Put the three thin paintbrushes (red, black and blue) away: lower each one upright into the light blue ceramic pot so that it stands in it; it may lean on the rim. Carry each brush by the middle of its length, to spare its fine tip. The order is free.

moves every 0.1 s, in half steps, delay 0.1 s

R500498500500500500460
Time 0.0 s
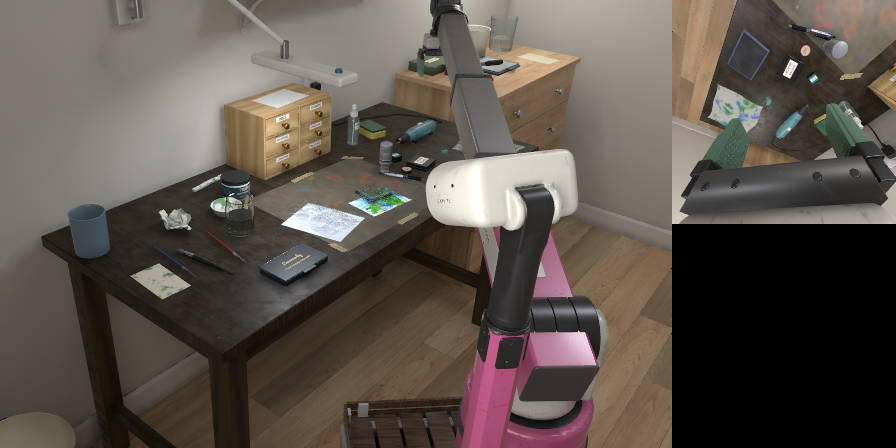C528 R579634732500600500401500490094e579592709

R498502491500500500460
R494508477500500500460
R488518453500500500460
R483526430500498500490
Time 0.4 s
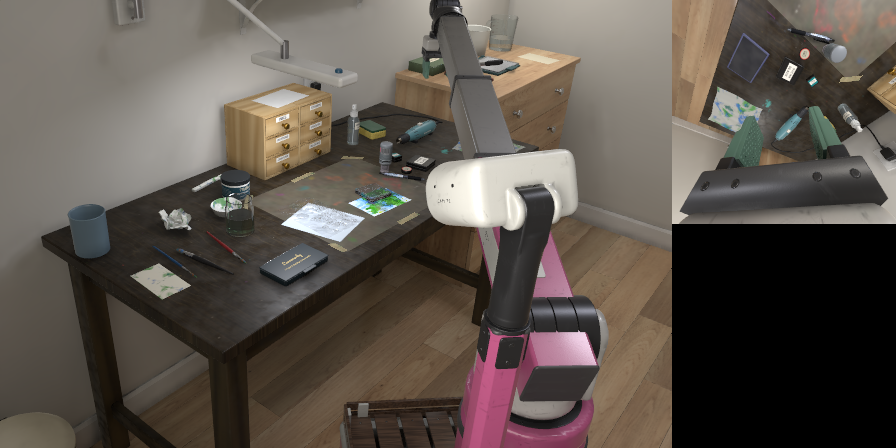C528 R577636727500600500401500490049e578594704

R476534408500496500500
R471540395500494500500
R470544389500492500500
R470544387500490500500
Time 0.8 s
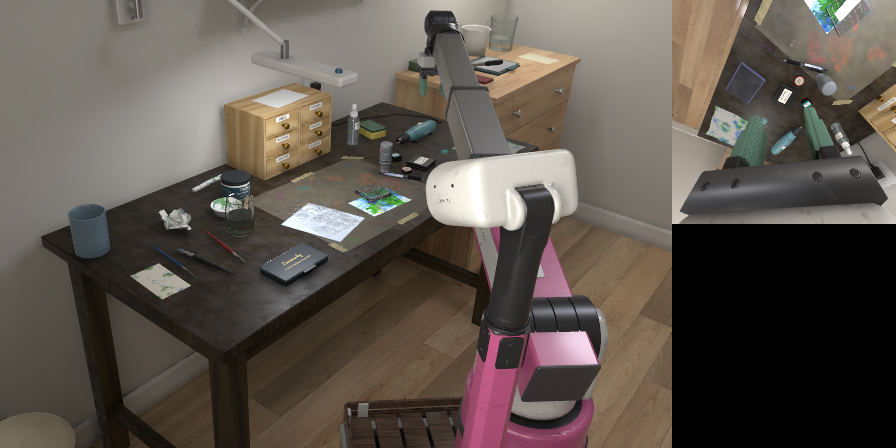C528 R572644706500600500401500486048e573603682

R470544387500488500500
R470544387500488500500
R472544387498490500500
R472544387498490502500
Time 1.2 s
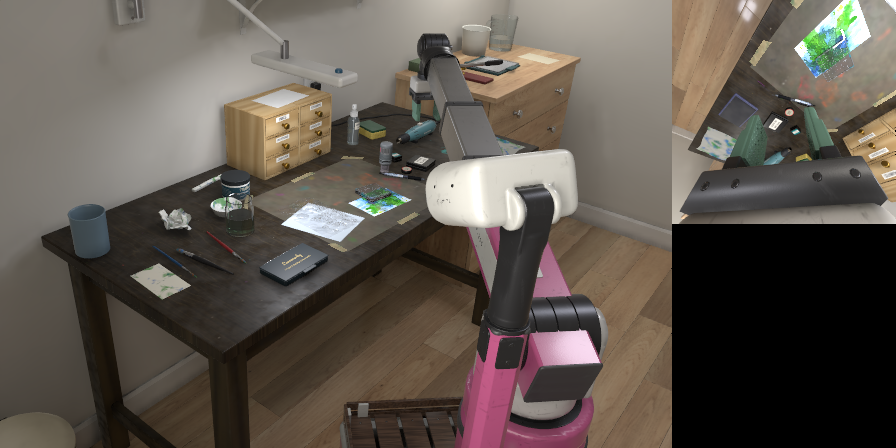C528 R566654682500600501403500478048e568612658

R470544389500490502500
R470544389500490500500
R470544387500490500500
R468542386500488500500
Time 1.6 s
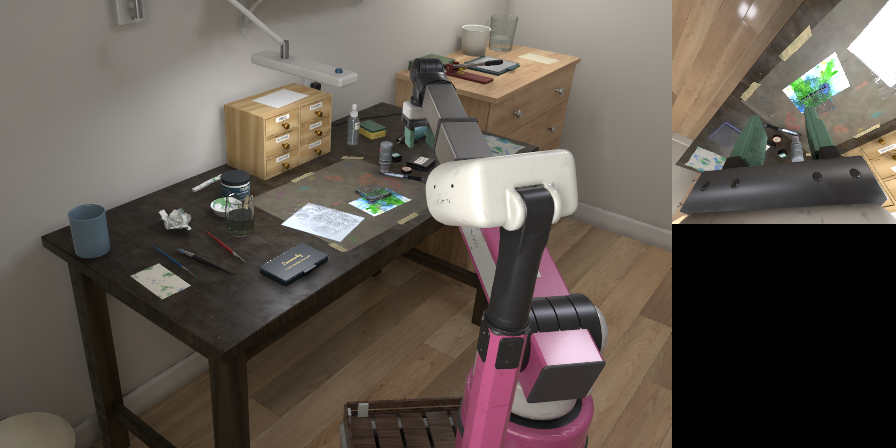C528 R559664658500600501405500470048e563622634

R466542388500488500500
R461542391498490500500
R455540394498490500500
R446540396500490502500
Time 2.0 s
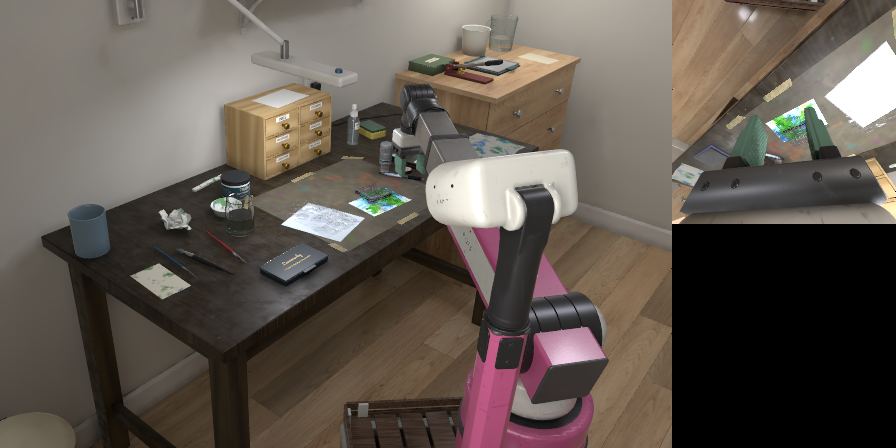C528 R551673635501600500407501463048e556630611

R437538399500490502500
R428534403498490500500
R418530414500488500500
R411528420500488502500
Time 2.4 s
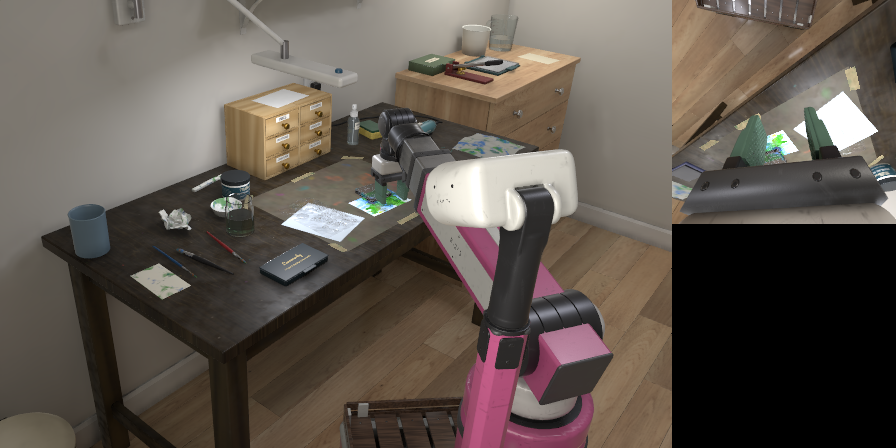C528 R536681614501600501411501455048e544638591

R401524429500490502500
R393518440498490500500
R387514451498490500500
R381510460500490502500
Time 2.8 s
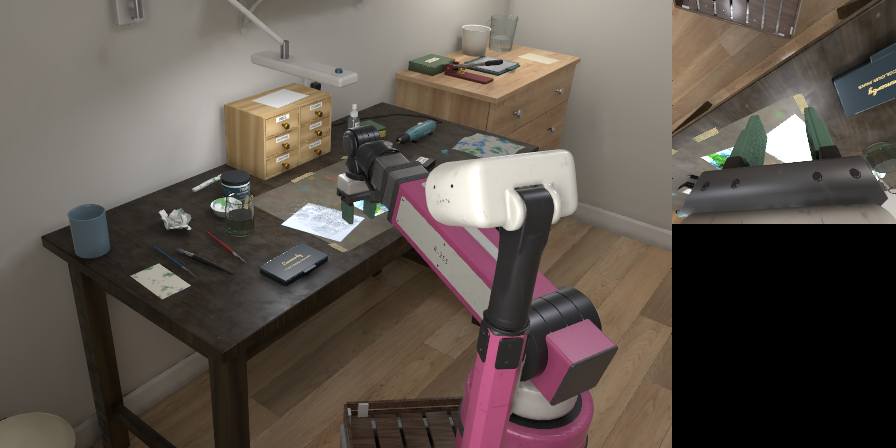C528 R514686600501600500414501449048e526642579

R378506469500490502500
R376502479500490502500
R374498487500488502500
R373494493498488502500
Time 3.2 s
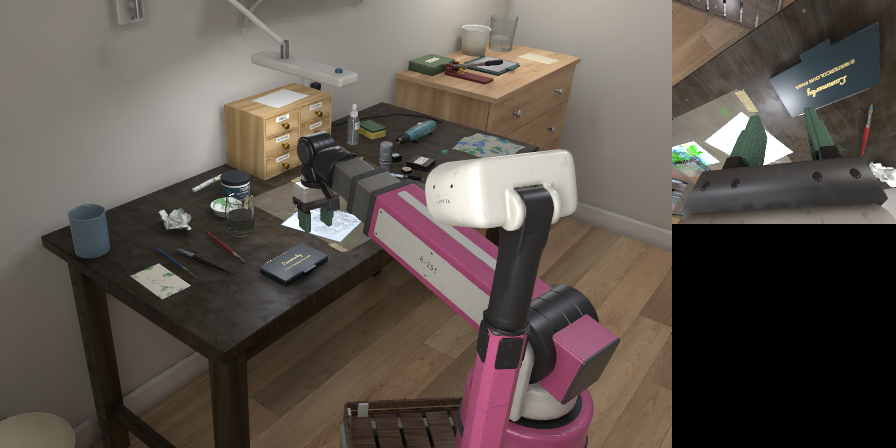C528 R488687594500600501419501442048e504642575

R372492499498490502500
R373492503500492502500
R381492504500494500500
R393492505500496500500
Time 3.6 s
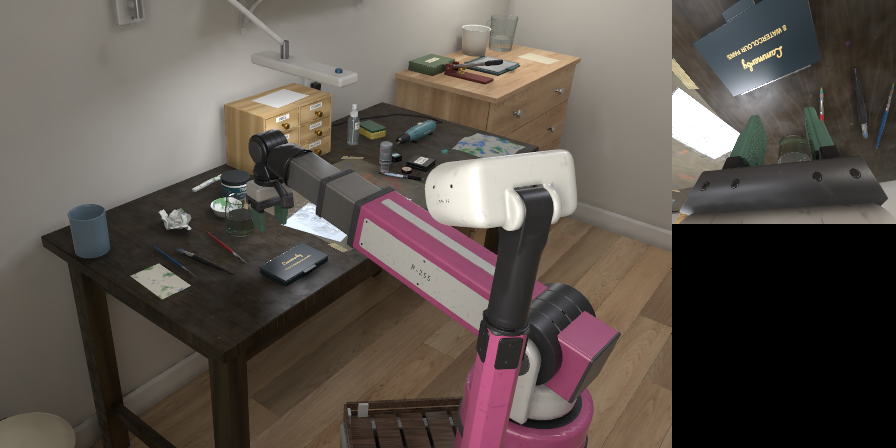C528 R462686594501600500422501437048e479641577

R416492503500498502500
R440494503500498502500
R467496502
hold
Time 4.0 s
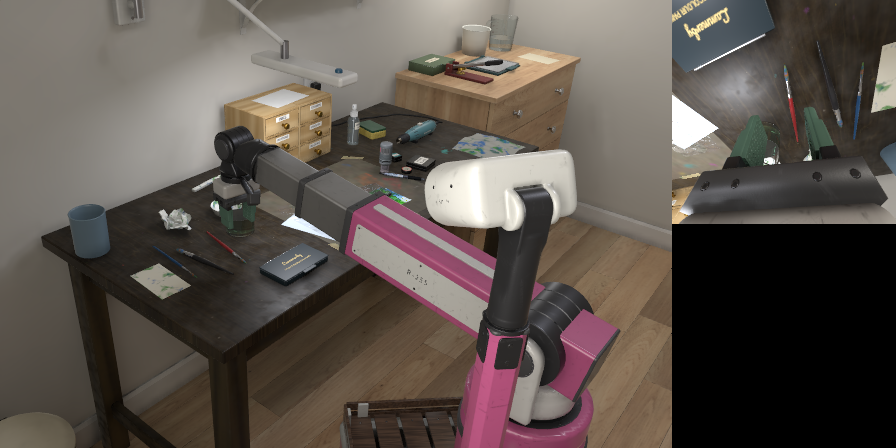C528 R448685594500600500423500436048e466640578

hold
hold
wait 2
R502494502
hold
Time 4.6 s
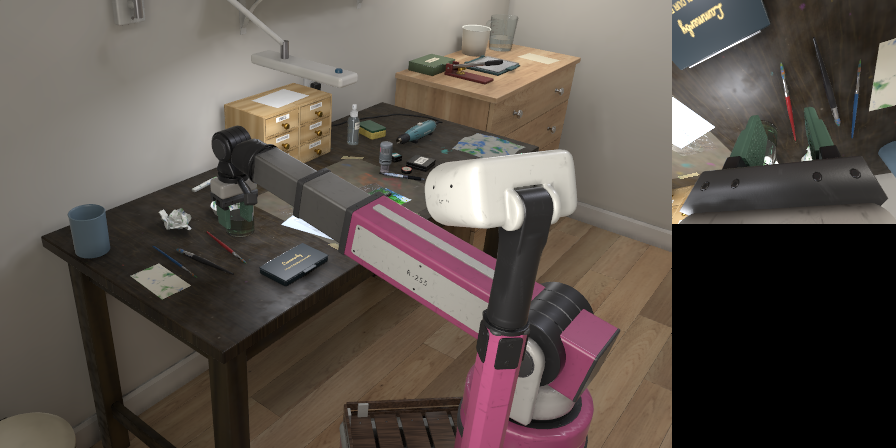C528 R448685594500600500423500436048e466640578

hold
R502500502500500500475
R497506508
R489516514
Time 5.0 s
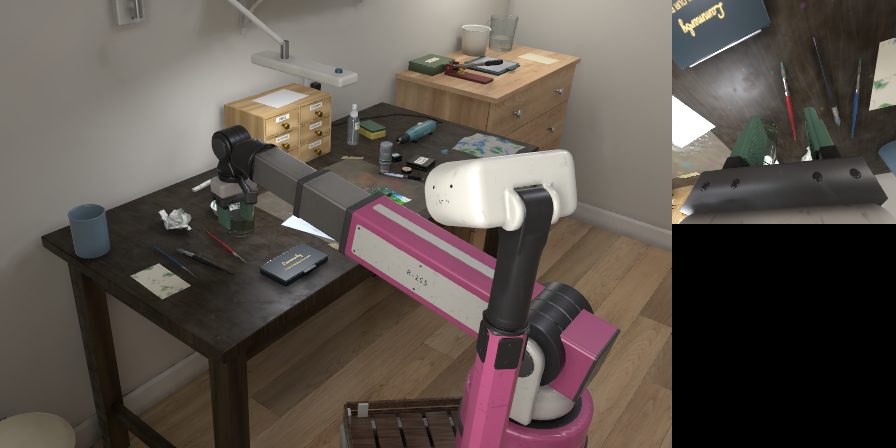C528 R447686595500600500423500436033e466640579

R482532521
R477546524500502500500
R480554521
R487558516
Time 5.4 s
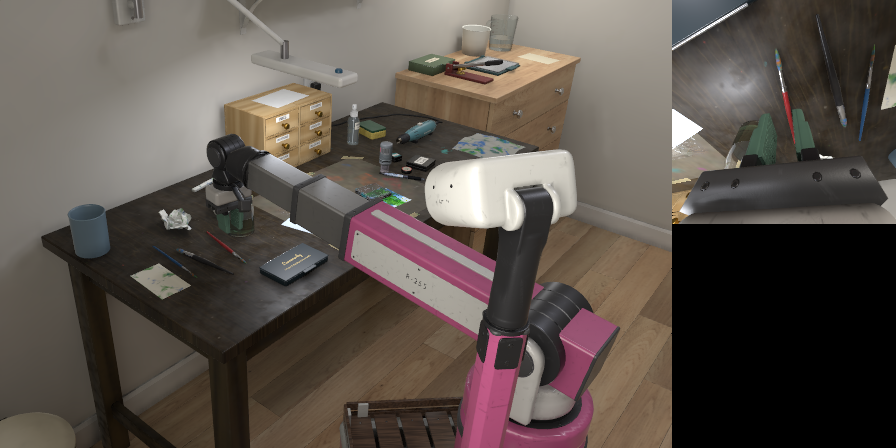C528 R443695599500600500423500436023e461649583

R495550507
R499538504
R502526500
R502520500
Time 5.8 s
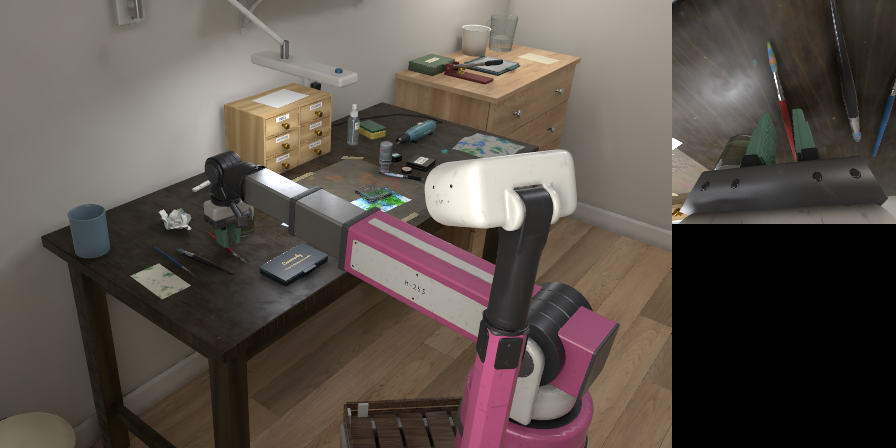C528 R442705600500600500423500436023e461657584

R502510500
hold
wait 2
R500502500
R500506500498500502500
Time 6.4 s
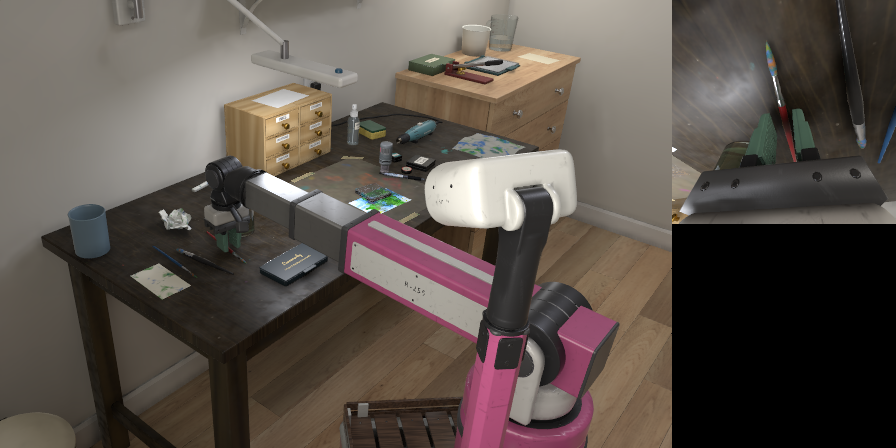C528 R442706600500600500423500436023e461658584

R500508500
R502510502
R502510502
R502510500
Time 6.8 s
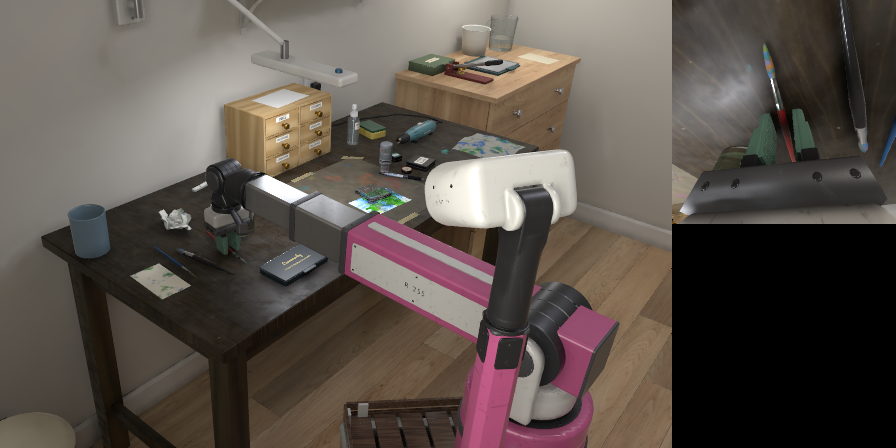C528 R442708600500600499423499436023e461660584

R502498500
hold
hold
hold
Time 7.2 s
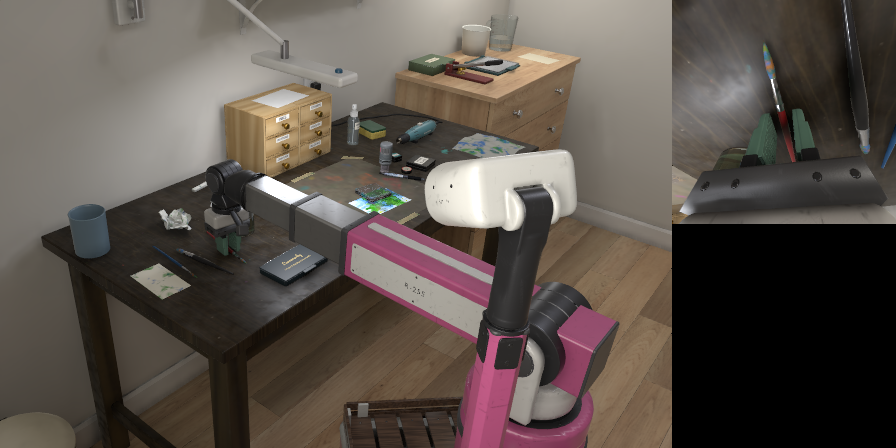C528 R442708600500600499423499436023e461660584

hold
hold
R500498500500500500477
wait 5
R502482500
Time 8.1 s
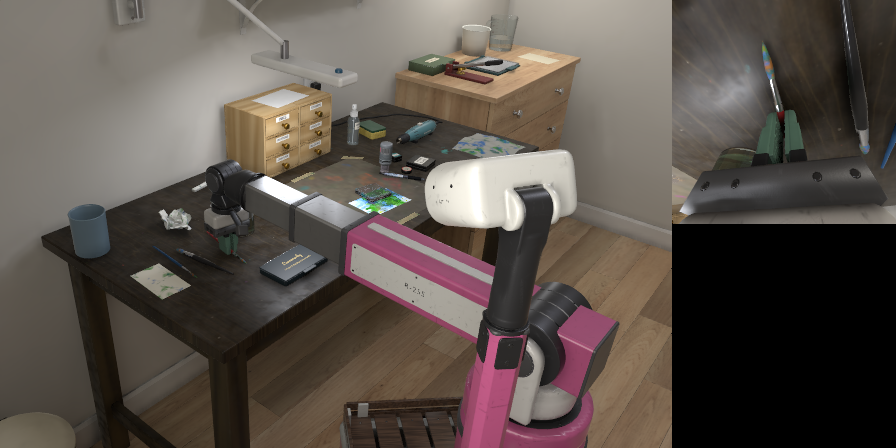C528 R441708600500600500423500436007e460660584

R502464500
R498440502500502500500
R491422504496506501500
R476414508484520501500
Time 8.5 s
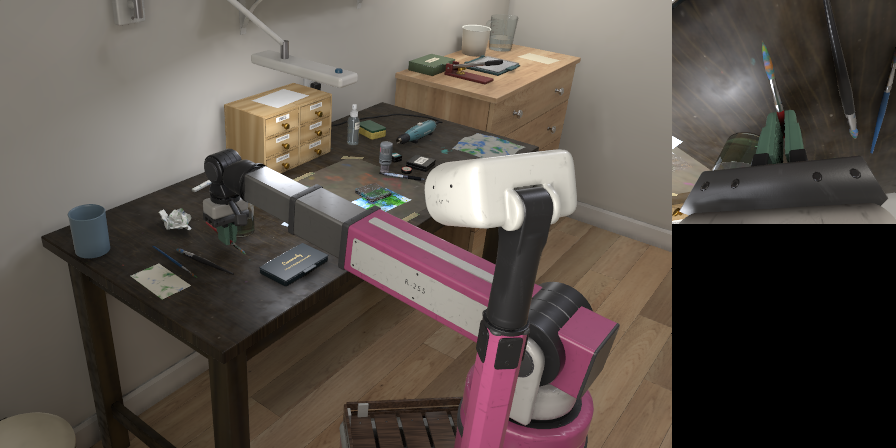C528 R440697600499600499422499438007e460651585

R464414510472532499500
R449424513466540498500
R440436517464542499500
R431448520464542499500
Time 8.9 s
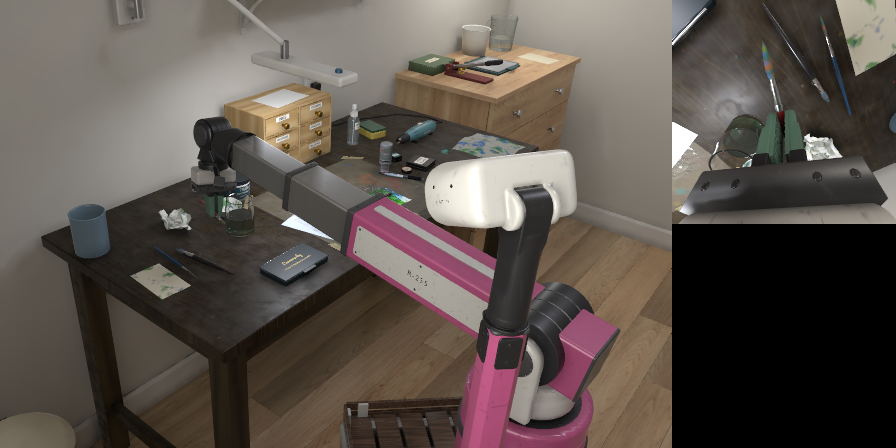C528 R430682603497597477408488463007e450638598

R425456521464542499500
R423462520465542500500
R423462522465542500500
R423462522464542499500
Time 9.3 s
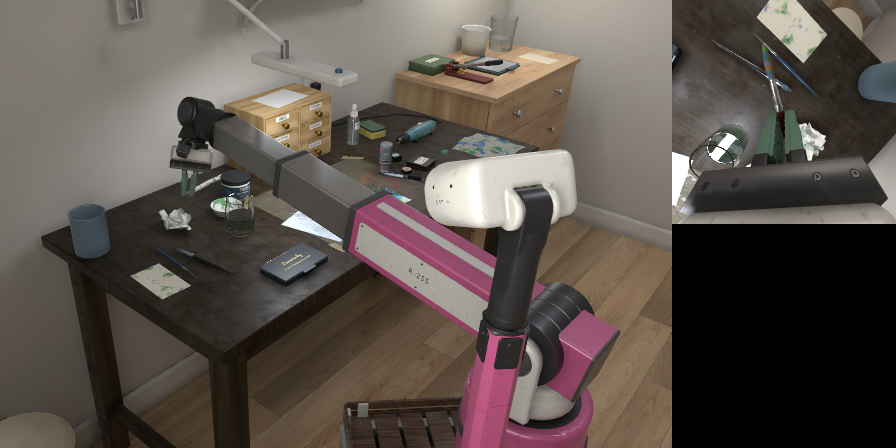C528 R414673607487588455401483496007e438634612

R422460524464542499500
R422460524465542500500
R422460524465544500500
R420460524465544500500
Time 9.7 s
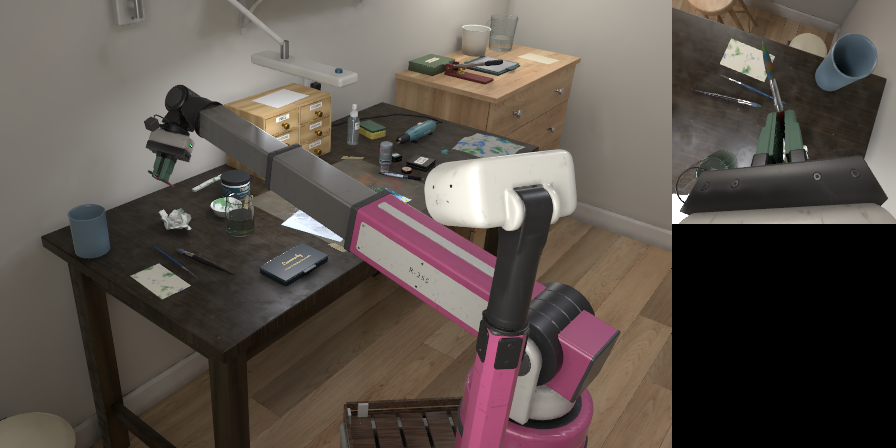C528 R395664613469573439407489535007e429632624

R422460526465542500500
R426462525469536500500
R433466522475530502500
R448474517486518501500
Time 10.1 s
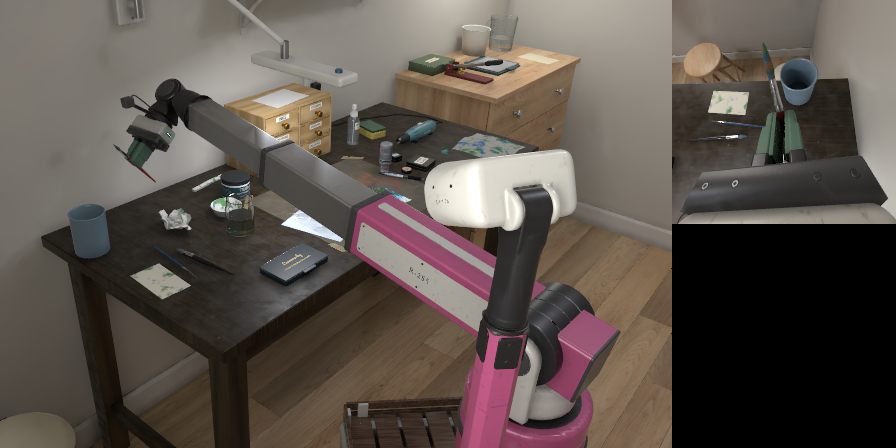C528 R381658617454561435417498556007e421632632

R465480514492508501500
R482488507
R495494503
hold
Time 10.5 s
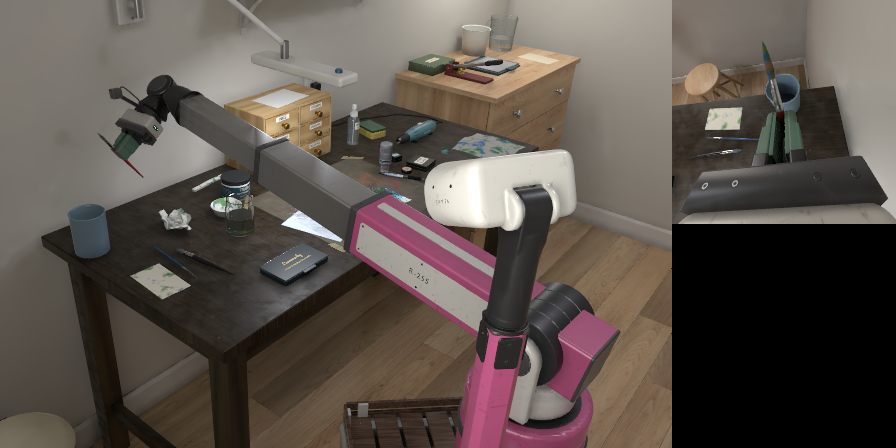C528 R375656619452558434419500559007e417631634

hold
R494492489498500502500
R485488473493500505500
R475482457483500513500
R471478448474500522500
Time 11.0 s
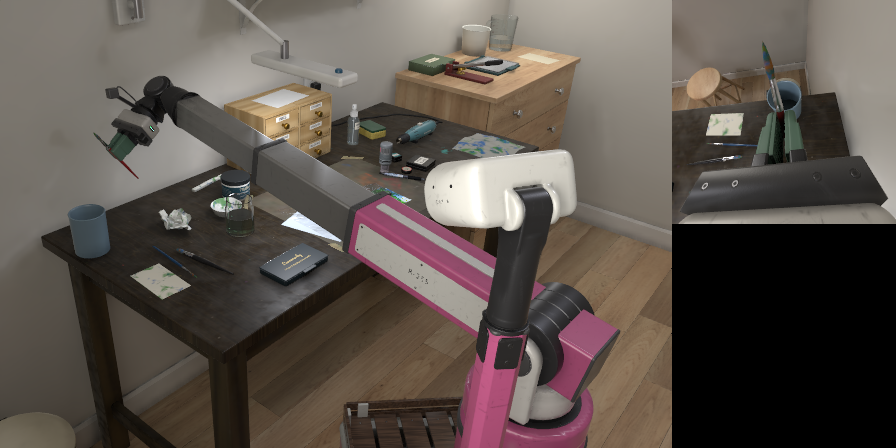C528 R372654614450552431419500559007e415632630

R463474438465500526500
R458478431458500529500
R458502431463500526500
R464530440474500520500
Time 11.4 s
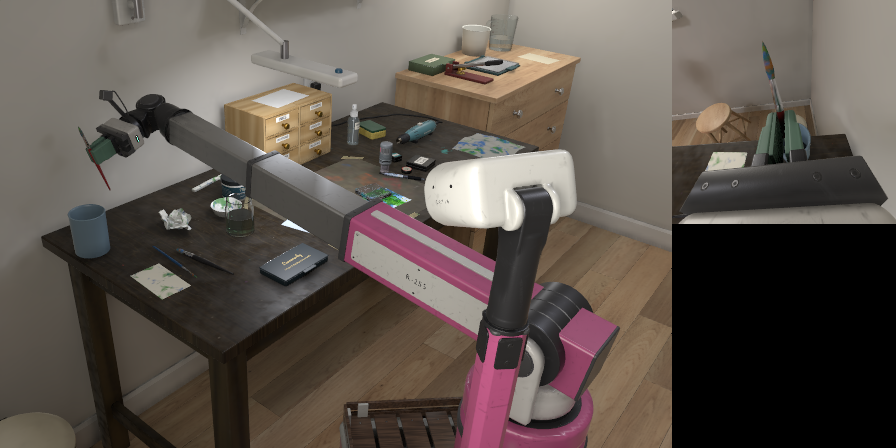C528 R364652600443522421419500559007e411643622

R477552459488500510500
R489564482498500502500
R497562493507500495500
R499558496514500490500
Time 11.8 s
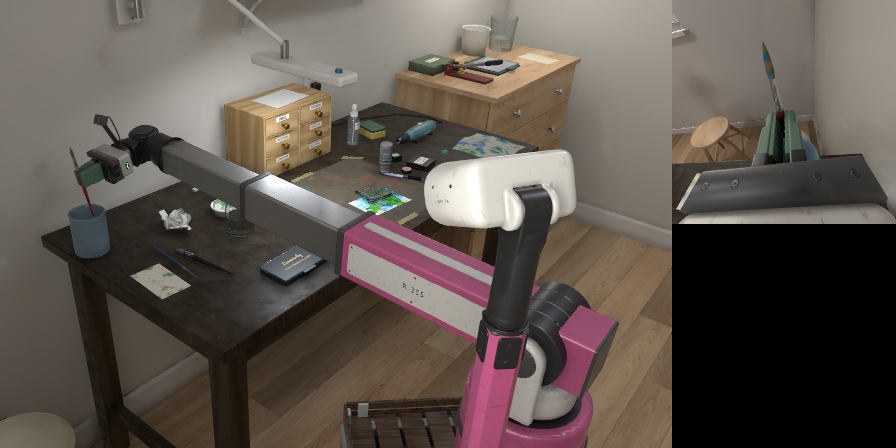C528 R360664594442517420419500559007e408657617

R500550498516500489500
R500546498514500490500
R498540498512500492500
R498534498507500493500
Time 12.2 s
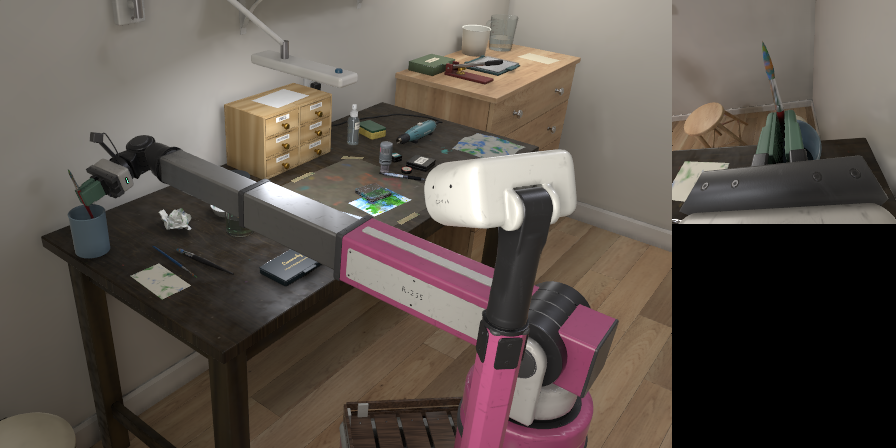C528 R359675593444529423419500559007e407661615

R500528500505500497500
R502520500502500498500
R502510500
hold
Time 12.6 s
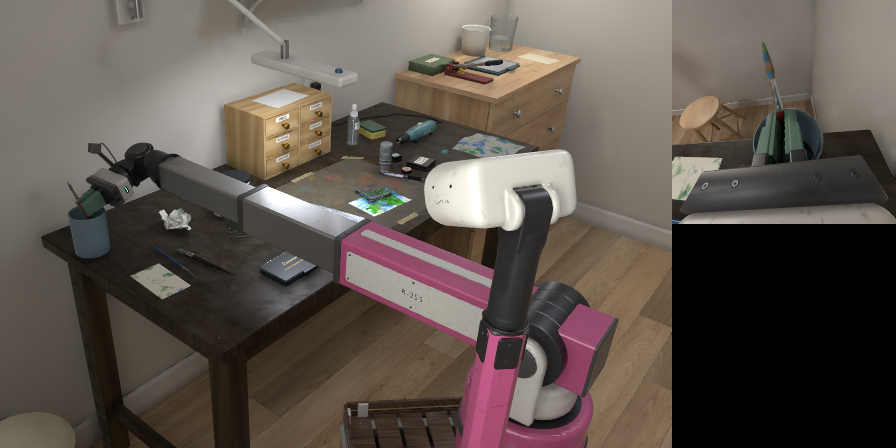C528 R359680593444532423419500559007e406664615

hold
hold
R502496500500500500510
R502496500500500500507
hold
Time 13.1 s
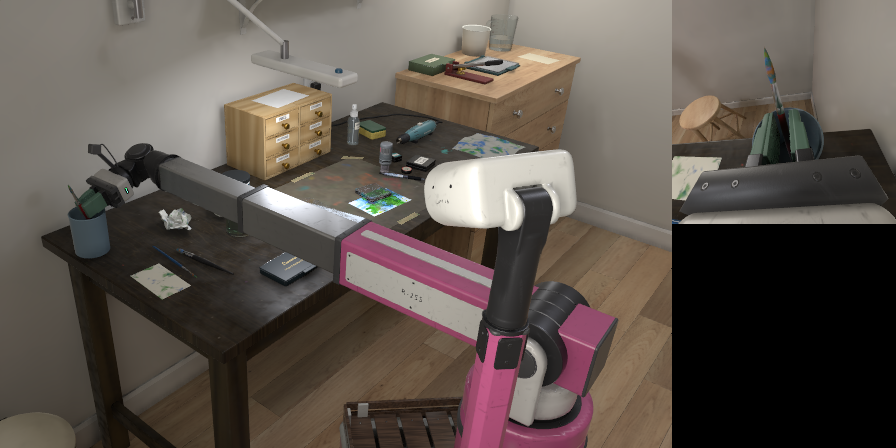C528 R359680593444532424419500559017e406664615

hold
R506490503
R511476508
R526462511502498500500
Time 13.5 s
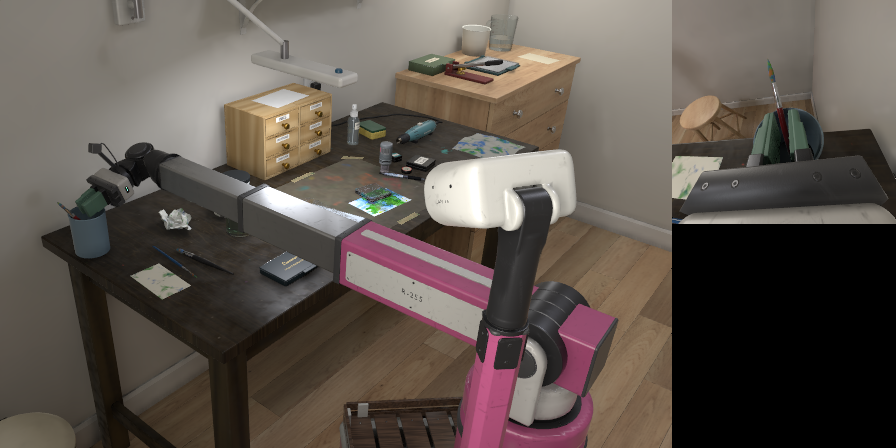C528 R360678594444532423419500559014e407662615

R546450513508494501500
R563456510518484503513
R567476502528470505500
R564496496535462507500
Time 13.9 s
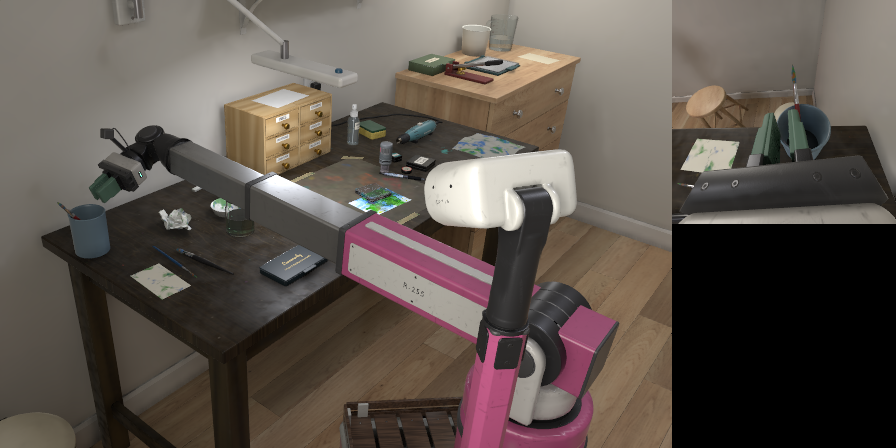C528 R373671595455543422411490545027e414652617

R560508493539460507500
R561512491539458507500
R559512491540458505500
R558514493540460505500
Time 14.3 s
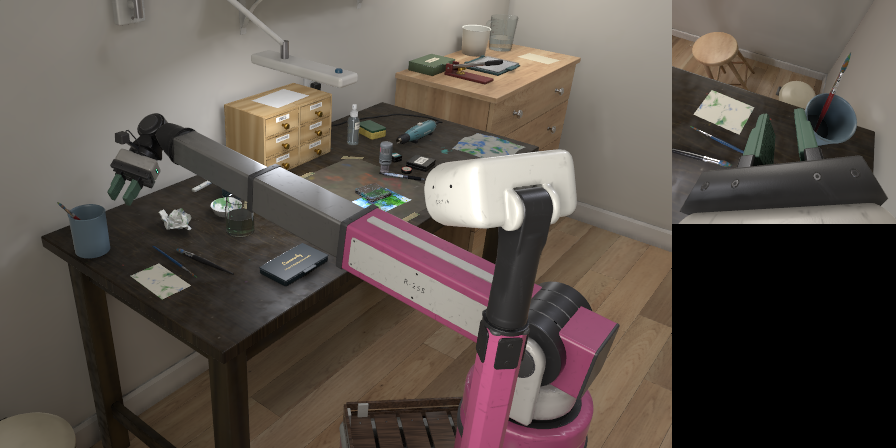C528 R384673593473561425404478516027e416645614

R558514493539460507500
R558514493539460507500
R558514493541460508500
R558514494542458506500
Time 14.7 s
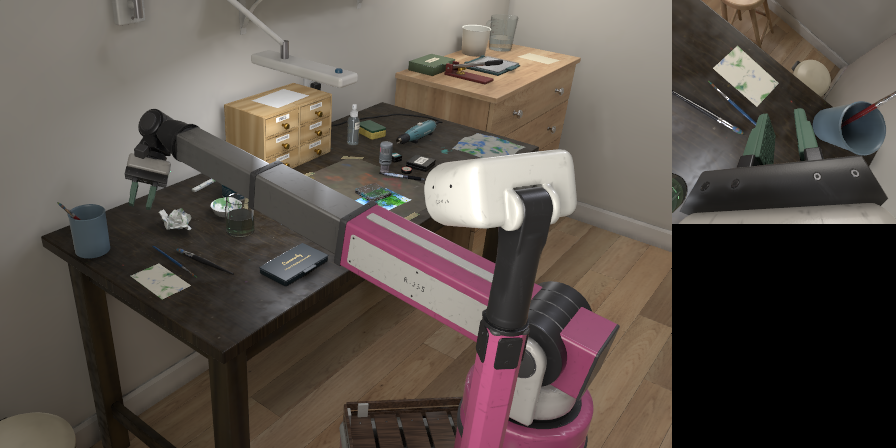C528 R396677592489580441406473481027e421641605

R556514494540458505500
R554512496539460507500
R556512496539460507500
R556512496540460505500
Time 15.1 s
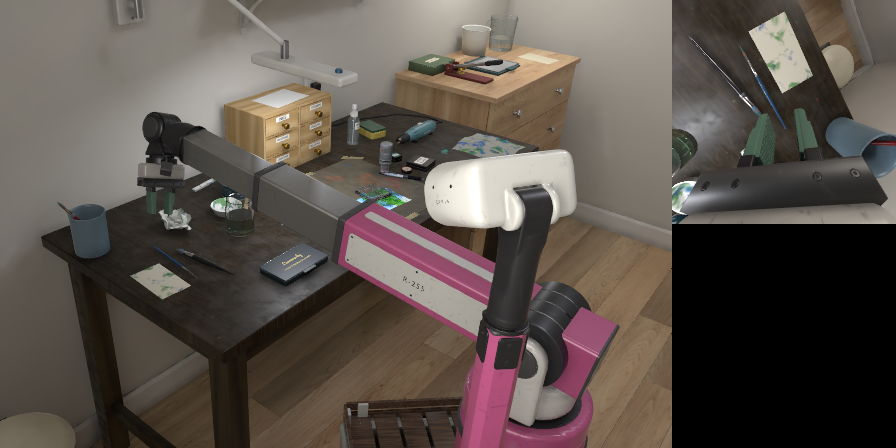C528 R408680591499594465418480447027e428638593

R554512496540460505500
R551510497537462507500
R549508497533466506500
R543508496526474505500
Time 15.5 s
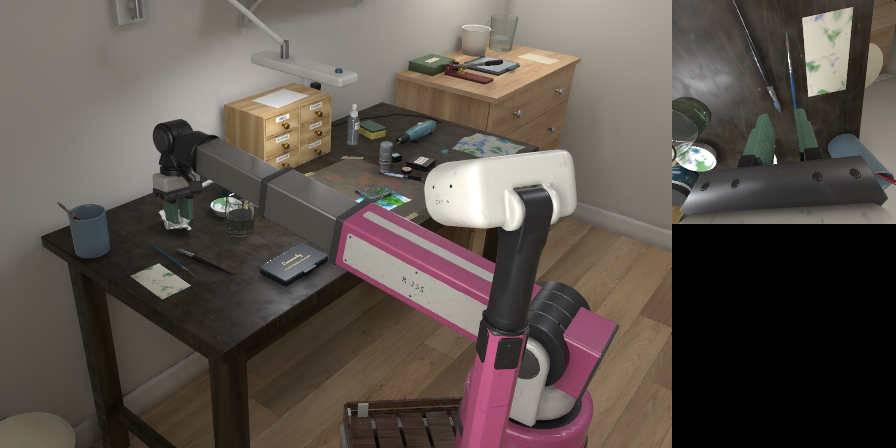C528 R418683590501600492437494423027e438638579

R540506495518484503500
R529504495508492501500
hold
R504498501
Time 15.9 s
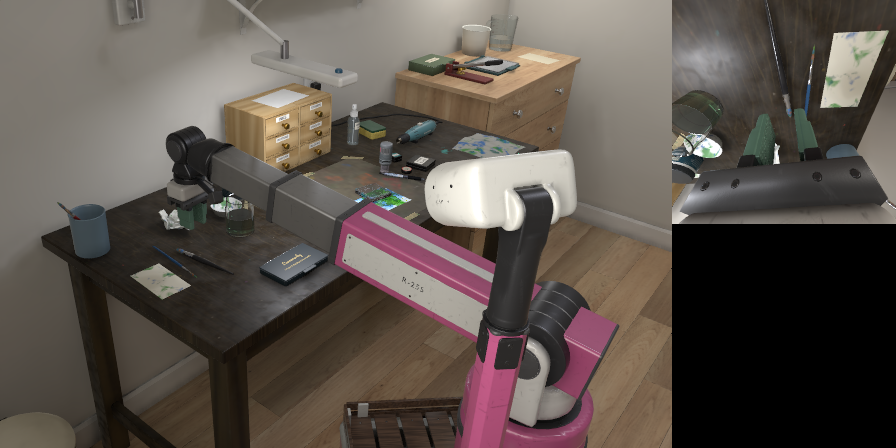C528 R424685589500600500443500418027e444639575

R502498500500500500500
hold
R502504498
R504514499
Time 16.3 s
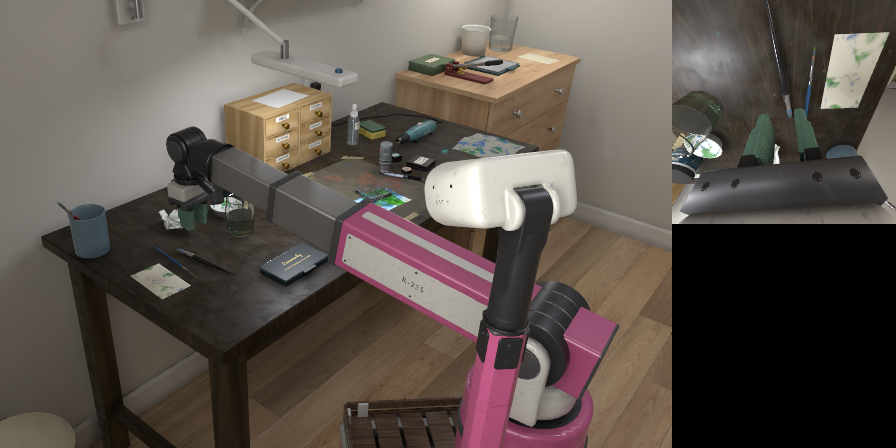C528 R424685589500600500443500418027e444640574

R507532497
R509550496
R509562494
R507564495
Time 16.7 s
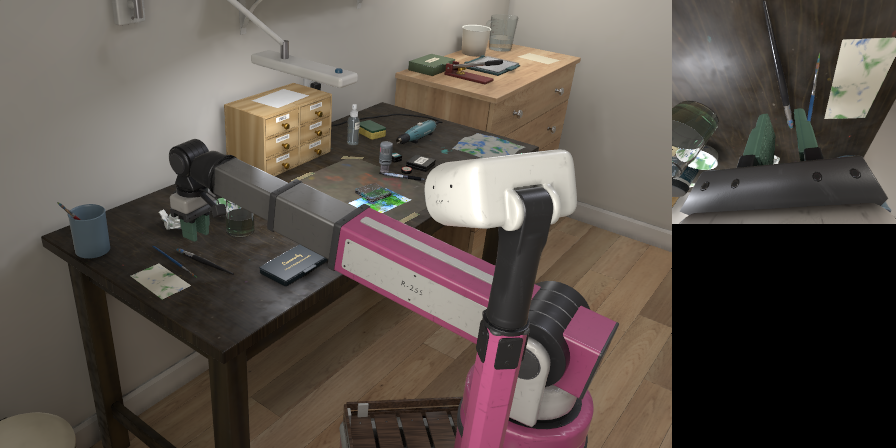C528 R426695588500600500443500418027e446649573

R504556499
R502546500
R502534502
R502524500
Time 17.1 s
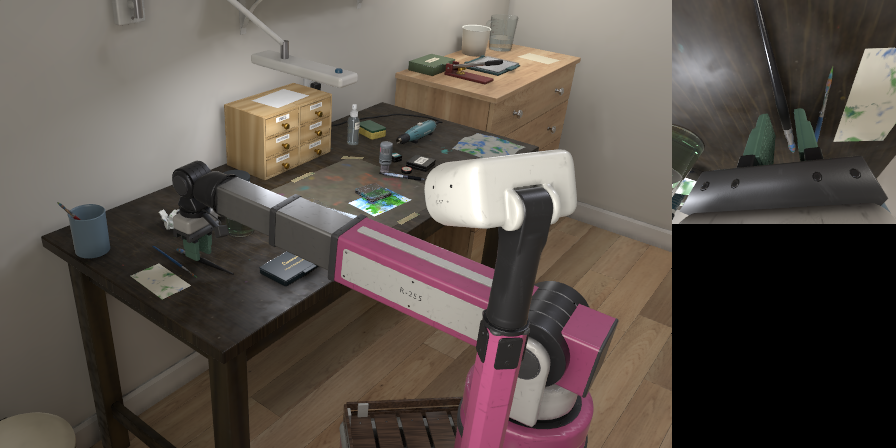C528 R426706587500600500443500418027e446658573

R502512500
R500506500
hold
hold
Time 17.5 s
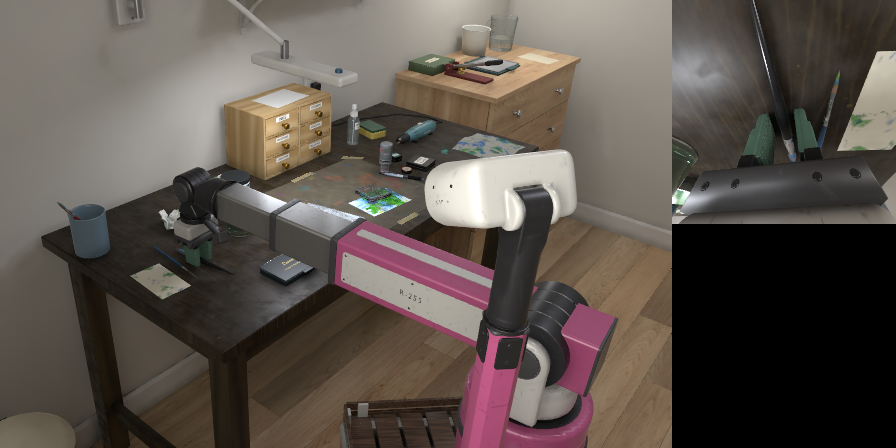C528 R426708587500600500443500418027e446660573

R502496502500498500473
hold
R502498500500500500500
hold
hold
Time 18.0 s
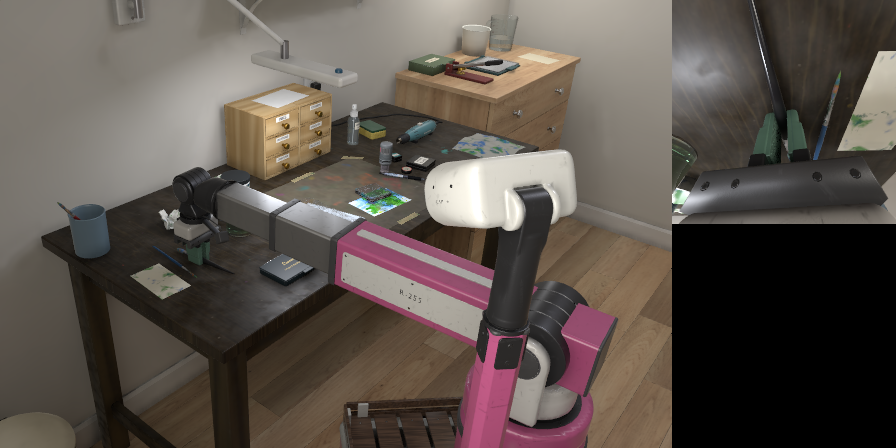C528 R426708587500600500444500417011e446660573

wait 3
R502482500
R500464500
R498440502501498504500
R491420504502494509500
